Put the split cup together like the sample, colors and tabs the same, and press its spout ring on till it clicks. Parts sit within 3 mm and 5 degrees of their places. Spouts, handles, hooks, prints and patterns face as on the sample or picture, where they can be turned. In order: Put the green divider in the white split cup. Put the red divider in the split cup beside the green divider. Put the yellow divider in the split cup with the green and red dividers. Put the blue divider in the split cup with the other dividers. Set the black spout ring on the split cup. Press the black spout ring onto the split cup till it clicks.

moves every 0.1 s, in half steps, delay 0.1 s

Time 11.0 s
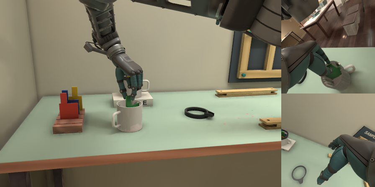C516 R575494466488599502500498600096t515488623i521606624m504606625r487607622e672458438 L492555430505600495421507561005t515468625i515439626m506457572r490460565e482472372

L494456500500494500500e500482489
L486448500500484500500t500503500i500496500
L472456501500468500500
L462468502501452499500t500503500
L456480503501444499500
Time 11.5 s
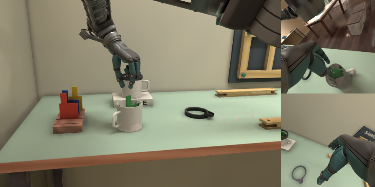C516 R575494466488599502500498600096t515488623i521606624m504606625r487607622e672458438 L489544431506600496414507551008t515470625i515436626m506456575r490460566e481469367

L455488504500442500500
L455492504499444501500
L455492504501444501500
L453494503501444501500
L455496501500444500500
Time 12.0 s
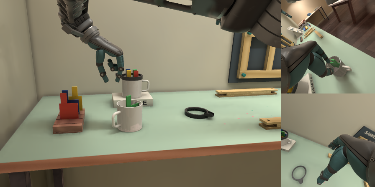C516 R575494466488599502500498600096t515488623i521606624m504606625r487607622e672458438 L477540432506600500400506500010t515471625i515435626m506456575r490460566e477473356

L455498504500444500500
L455498504501444501500
L456498503500444503500
L456500503499444501500
L455500504500442500500
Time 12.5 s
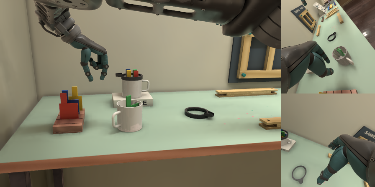C516 R575494466488599502500498600096t515488623i521606624m504606625r487607622e672458438 L465540433505600502413505450010t515471625i515435626m506456575r490460566e475480343

L455500504500442500500
L455500504500444500500
L455500504499444501500
L455500504499444501500
L455500504499442501500
